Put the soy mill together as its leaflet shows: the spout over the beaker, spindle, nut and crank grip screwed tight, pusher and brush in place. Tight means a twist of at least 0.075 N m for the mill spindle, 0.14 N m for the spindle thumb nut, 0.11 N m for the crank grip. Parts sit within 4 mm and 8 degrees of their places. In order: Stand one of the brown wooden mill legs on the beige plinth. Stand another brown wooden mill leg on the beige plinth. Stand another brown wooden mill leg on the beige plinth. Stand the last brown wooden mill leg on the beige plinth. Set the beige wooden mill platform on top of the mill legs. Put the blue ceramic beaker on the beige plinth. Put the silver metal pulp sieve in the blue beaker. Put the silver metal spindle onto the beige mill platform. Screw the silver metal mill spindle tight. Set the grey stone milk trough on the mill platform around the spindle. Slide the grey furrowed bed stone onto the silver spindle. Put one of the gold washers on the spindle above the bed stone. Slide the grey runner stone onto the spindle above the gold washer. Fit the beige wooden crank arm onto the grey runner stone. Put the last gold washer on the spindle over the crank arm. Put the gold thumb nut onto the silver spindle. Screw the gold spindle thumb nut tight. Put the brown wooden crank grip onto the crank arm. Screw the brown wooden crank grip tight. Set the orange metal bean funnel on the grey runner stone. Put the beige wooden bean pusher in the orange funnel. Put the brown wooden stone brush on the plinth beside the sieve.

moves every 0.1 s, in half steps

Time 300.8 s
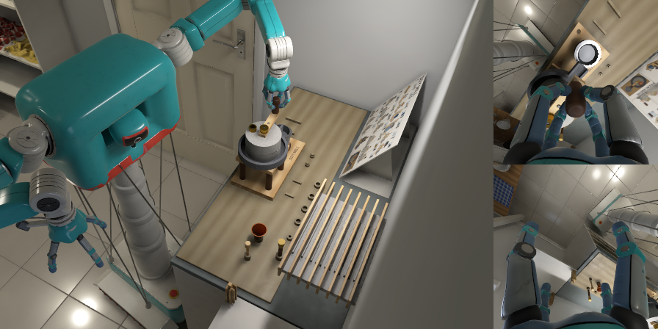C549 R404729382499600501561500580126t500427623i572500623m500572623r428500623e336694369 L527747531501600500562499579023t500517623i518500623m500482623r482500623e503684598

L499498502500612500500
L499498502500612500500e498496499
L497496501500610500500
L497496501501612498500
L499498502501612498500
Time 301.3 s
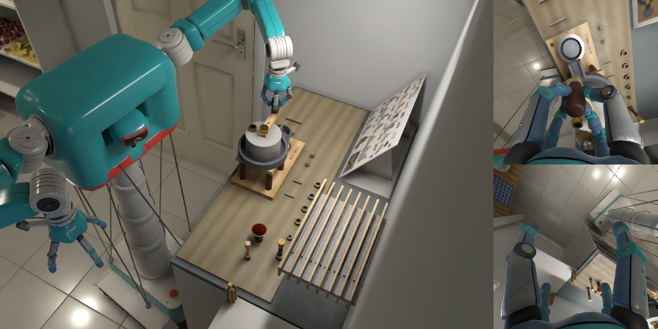C549 R404729382499600501561500580126t500427623i572500623m500572623r428500623e336694369 L527748531501600499599499484023t500517623i518500623m500482623r482500623e502684598

L499498502502610501500
L499498502502612501500
L499498502500612500500
L499496502500612500500
L499498502500612500500e499496497
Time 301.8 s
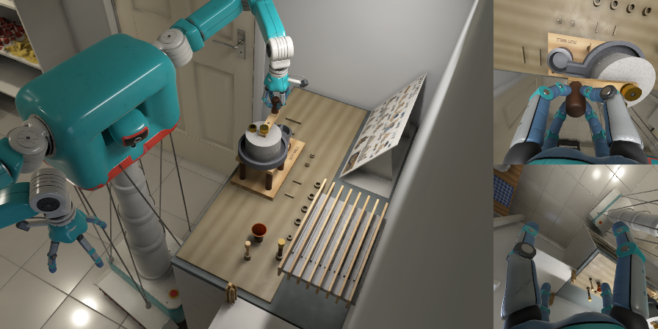C549 R404729382499600501561500580126t500427623i572500623m500572623r428500623e336694369 L527748531500600500534500406023t500517623i518500623m500482623r482500623e503685598

L500498500500610500500
L500496500501610498500
L499498502501612498500
L499498502502612501500
L499498502502612501500
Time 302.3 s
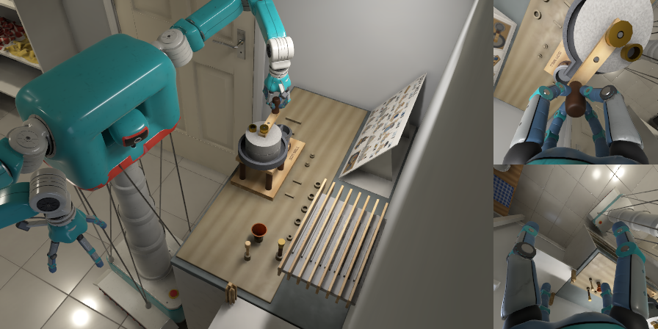C549 R404729382499600501561500580126t500427623i572500623m500572623r428500623e336694369 L527748531500600500435500424023t500517623i518500623m500482623r482500623e503685598

L499498502500612500500
L499498502500612500500e499494497
L499498502500612500500
L498496499500612500500
L497498501503610499500
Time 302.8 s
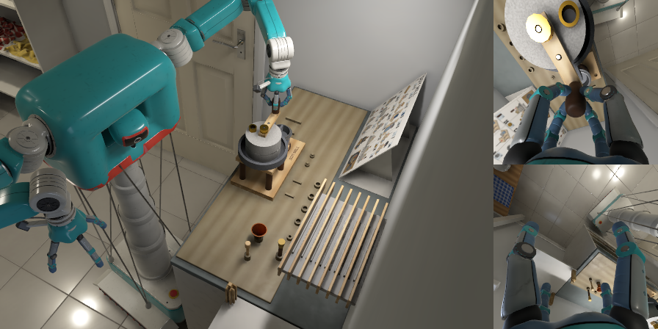C549 R404729382499600501561500580126t500427623i572500623m500572623r428500623e336694369 L527748531500600500402500520023t500517623i518500623m500482623r482500623e503685598

L499498502501610498500
L500498500500612500500
L498498499502604501500t500488494i482500490m500518490r518500491
L497496501500564500500t500496498i493500497m500507497r506500497
L499496502500522500500t500501500i501500500m500499500r499500500
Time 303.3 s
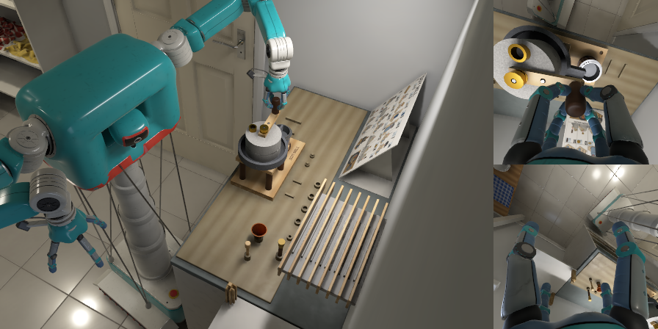C549 R404729382499600501561500580126t500427623i572500623m500572623r428500623e336694369 L527748531501600500447500585024t500518623i519500623m500481623r481500623e503686598

L499496502500504500500t500502500i502500500m500498500r498500500
Lt500503500i503500500m500497500r497500500
Lt500504500i504500500m500496500r496500500
Lt500505500i505500500m500495500r495500500
hold
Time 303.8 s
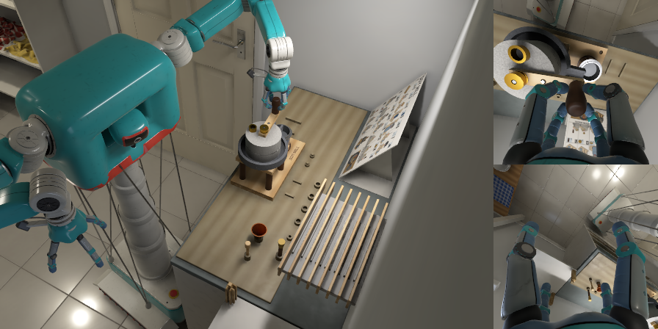C549 R404729382499600501561500580126t500427623i572500623m500572623r428500623e336694369 L527748531501600500448500585035t500524623i524500623m500476623r476500623e503686598

Lm500498500
hold
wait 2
L498498499500454500500
L497498501500406500500
L499498502500390500500e498494499
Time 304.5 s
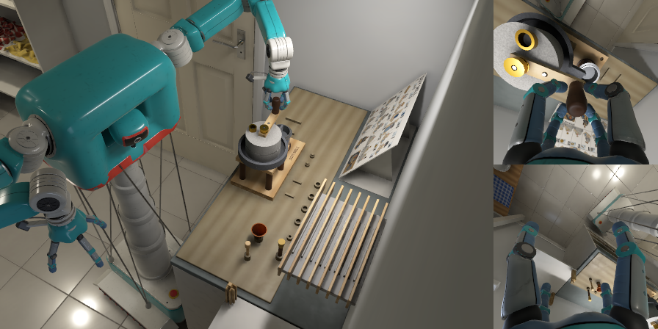C549 R404729382499600501561500580126t500427623i572500623m500572623r428500623e336694369 L527748530501600501422500562037t500525623i525500623m500475623r474500623e503686598

L499498502500390500500
L498496499498390499500
L497498501498388499500
L499498502498388499500
L499498502500390500500
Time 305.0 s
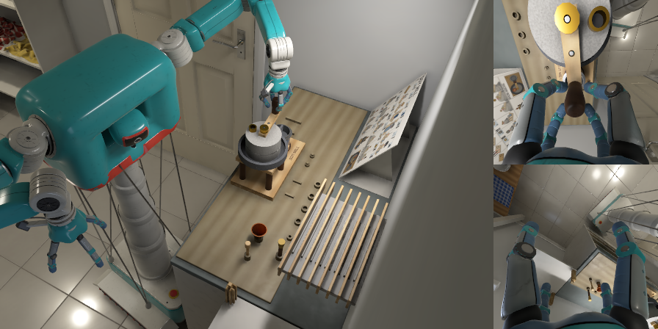C549 R404729382499600501561500580126t500427623i572500623m500572623r428500623e336694369 L527748530500600500407501462037t500525623i525500623m500475623r474500623e503685598

L498498499500390500500e500494500
L498498499498390499500
L500498500498390499500
L499498502499388502500
L499496502499388502500
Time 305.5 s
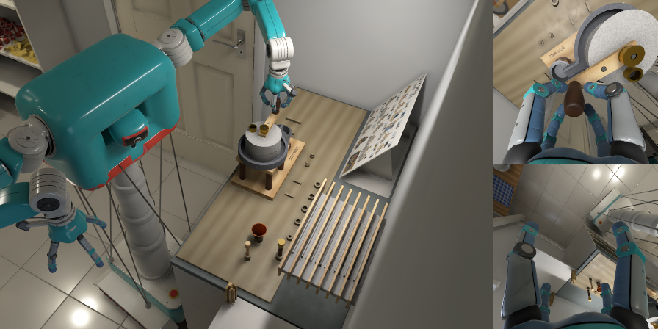C549 R404729382499600501561500580126t500427623i572500623m500572623r428500623e336694369 L527748530500600500487500401037t500525623i525500623m500475623r474500623e503685598

L499498502500390500500
L500498500501390498500
L498496499498390499500e497494501
L498498499498390499500
L499498502500388500500
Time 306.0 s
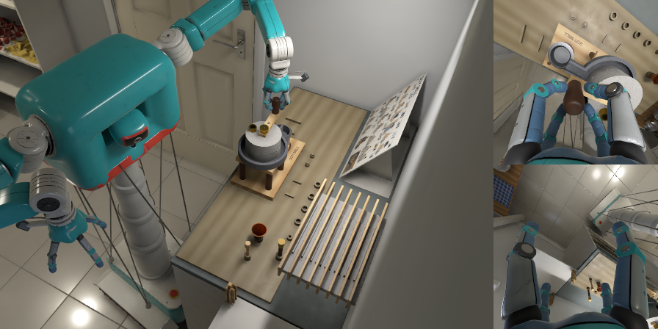C549 R404729382499600501561500580126t500427623i572500623m500572623r428500623e336694369 L527748530501600499580499440037t500525623i525500623m500475623r474500623e503684598

L499498502500388500500
L501498503500390500500
L499498502500390500500
L500496500498390499500e498494499
L500496500498390499500
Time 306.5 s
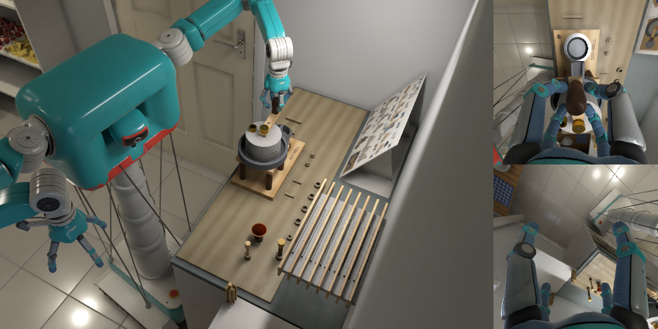C549 R404729382499600501561500580126t500427623i572500623m500572623r428500623e336694369 L527748530501600500592499540037t500525623i525500623m500475623r474500623e503684598

L499496502500388500500t500496500i495500500m500504500r504500500
L499498502500388500500t500495500m500505500r505500500
L499498502498398499500i494500500m500505500
L499500502500436500500t500495500i494500500m500505500r505500500
Lt500495500i494500500m500505500r505500500
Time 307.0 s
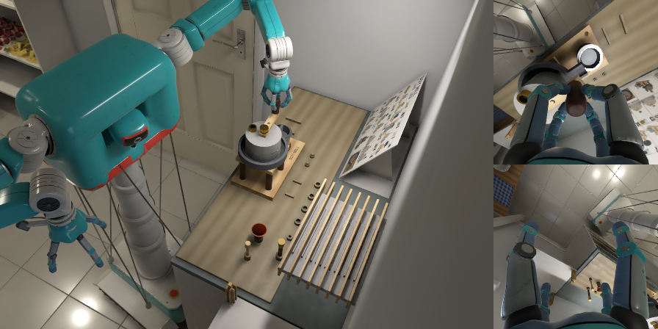C549 R404729382499600501561500580126t500427623i572500623m500572623r428500623e336694369 L527748530501600501525499597028t500520623i520500624m500479623r479500623e503684598

Lt500499500i496500500m500505500r505500500
Lt500497498i494500497m500506498r505500498
Lt500490495i484500492m500515493r514500493
Lt500483491i476500486m500522487r522500487
Lt500483491i475500485m500524485r524500486
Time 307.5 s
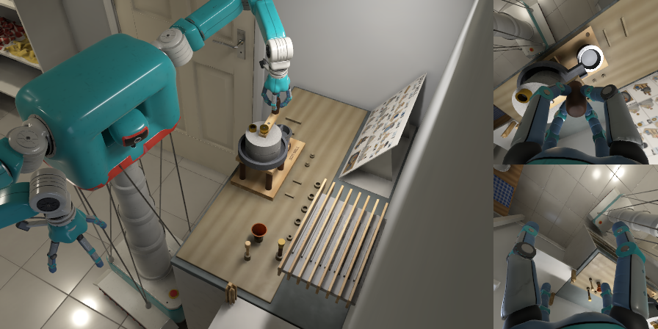C549 R404729382499600501561500580126t500427623i572500623m500572623r428500623e336694369 L527748530501600501524499597023t500518623i518500623m500482623r481500623e503684597

L499498502498520499500m500523486r523500487
L497498501500564500500
L498496499500598500500e498496499
L500496500500610500500
L500496500500612500500
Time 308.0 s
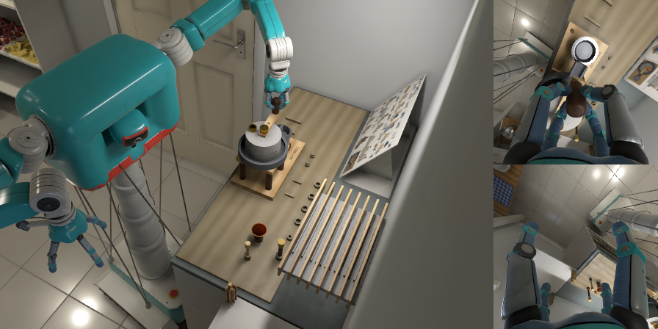C549 R404729382499600501561500580126t500427623i572500623m500572623r428500623e336694369 L527748530501600500577499563023t500518622i518500623m500482623r482500623e503684598

L497498501502610501500
L497498501500610500500
L497498501500612500500
L497496501500612500500
L497498501500610500500e500498500
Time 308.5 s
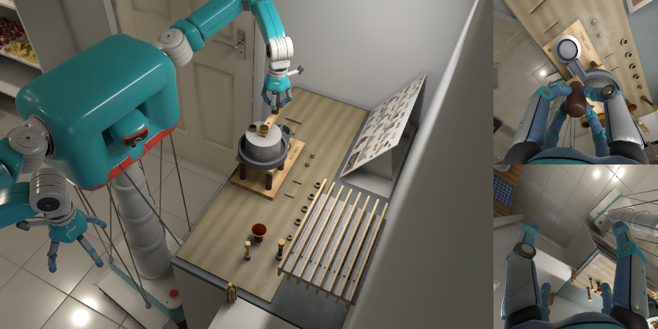C549 R404728382499600501561500580126t500427623i572500623m500572623r428500623e336694369 L527748530500600499593499464023t500518622i518500623m500482623r482500623e503685598

L497498501500610500500
L497498501501612498500
L499498502501612498500
L499498502500610500500
L499498502502610501500e499494497
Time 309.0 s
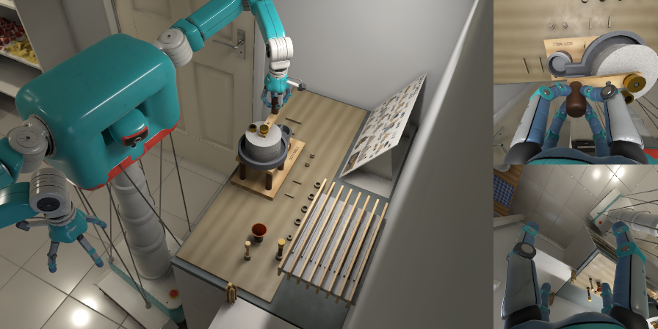C549 R404729382499600501561500580126t500427623i572500623m500572623r428500623e336694369 L527748530500600499515499401023t500518622i518500623m500482623r482500623e503685598

L499498502502610501500
L500496500500610500500
L499498502500612500500
L499498502501612498500
L499498502501610498500
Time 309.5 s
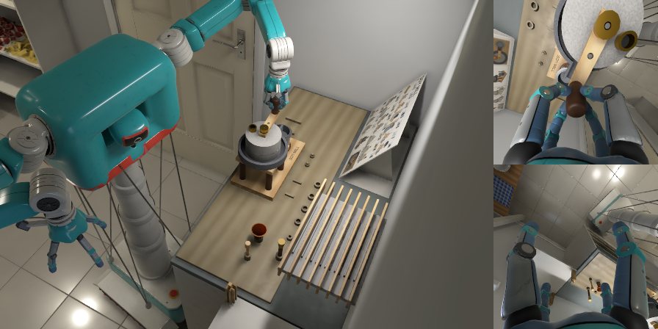C549 R404728382499600501561500579126t500427623i572500623m500572623r428500623e336694369 L527748530500600500421500438023t500518622i518500623m500482623r482500623e503685598

L499498502502610501500
L499498502502612501500
L500498500500612500500
L500498500500610500500e500498500
L499498502500610500500
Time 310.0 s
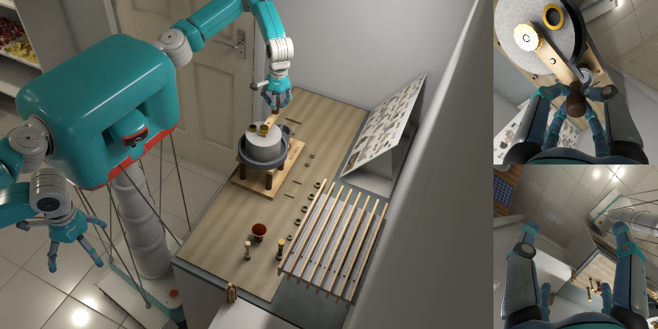C549 R404728382499600501561500580126t500427623i572500623m500572623r428500623e336694369 L527748531500600500408500538023t500518622i518500623m500482623r482500623e503686598

L500496500500612500500
L500496500501590498500t500491496i486501494m500513494r513501494
L497496501501546498500t500499500i498500500m500501500r501500500
Lt500501500i501500500m500499500r499500500
Lt500503500i502500500m500498500r498500500
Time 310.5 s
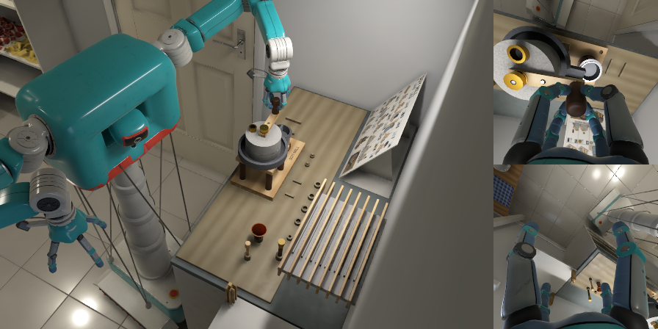C549 R404729382499600501561500580126t500427623i572500623m500572623r428500623e336694369 L527748530501600501448500585026t500520623i519500624m500481624r480500623e503686598

Lt500503499i503500499m500497499r497500499
Lt500505499i506500499m500495499r495500499
L500498500t500504500m500495500r496500500
Li504500500
hold
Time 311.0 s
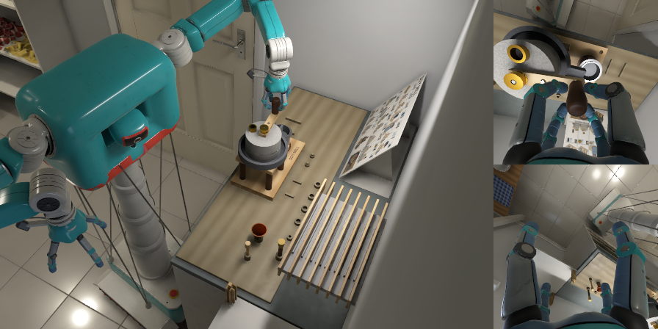C549 R404729382499600501561500580126t500427623i572500623m500572623r428500623e336694369 L527748530501600501447500585037t500525623i525500623m500475623r475500623e503686598

hold
L499498502500452500500
L499498502499404502500e498494499
L499498502499390502500
L499496502498388499500
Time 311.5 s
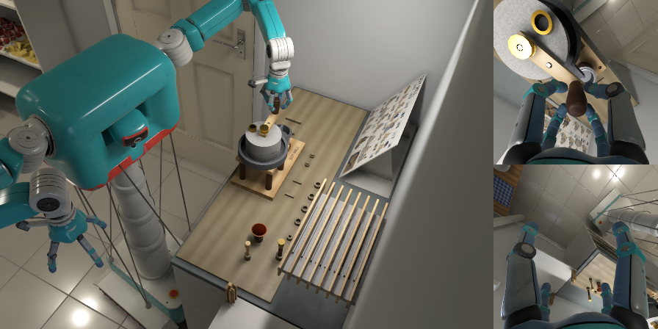C549 R404729382499600501561500579126t500427623i572500623m500572623r428500623e336694369 L527748531500600501406500534037t500525623i525500623m500475623r475500623e503685598

L499498502500388500500
L499498502500388500500
L497498501500388500500
L497496501498388499500
L499496502498388499500e497494501
